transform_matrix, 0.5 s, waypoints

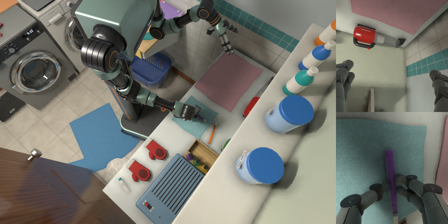R 446 -86 890, 17 40 -90, 33 84 43, 9, tips 0 -13 145, 12 13 146, -12 14 146. L 520 241 1218, 76 0 -64, -1 100 0, 126, tips 0 75 145, 12 -74 147, -12 -74 147. Base. Camera 433 -559 2033, -12 35 -93, 94 33 0
right matrix: -0.928 0.329 0.173 0.446 0.372 0.839 0.397 -0.086 -0.015 0.433 -0.901 0.890; gripper: 0.009; thumb: 0.000 -0.013 0.145; index: 0.012 0.013 0.146; middle: -0.012 0.014 0.146
left matrix: -0.644 -0.005 0.765 0.520 -0.005 1.000 0.003 0.241 -0.765 -0.001 -0.644 1.218; gripper: 0.126; thumb: 0.000 0.075 0.145; index: 0.012 -0.074 0.147; middle: -0.012 -0.074 0.147
base: 0.000 0.000 0.000

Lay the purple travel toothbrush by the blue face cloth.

right matrix: -0.928 0.329 0.173 0.445 0.372 0.839 0.397 -0.085 -0.015 0.433 -0.901 0.886; gripper: 0.000; thumb: 0.000 -0.003 0.141; index: 0.012 0.005 0.143; middle: -0.012 0.006 0.143
left matrix: -0.643 -0.005 0.765 0.520 -0.004 1.000 0.004 0.240 -0.765 0.000 -0.643 1.218
